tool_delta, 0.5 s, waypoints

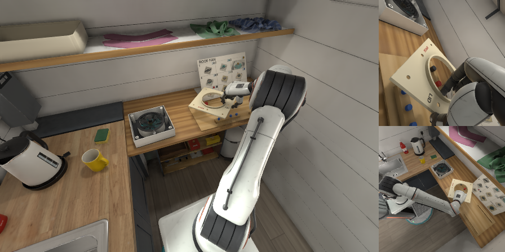R 251 597 751, 0 95 30, -86 -16 48, 22, tips 21 37 176, 22 98 178, 9 64 89, -15 61 80, -31 59 72. Camera 725, 0 73 69, 100 0 0

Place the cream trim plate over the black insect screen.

R606649485484510444485t504530491i504470491m500500500r500500500l501499500
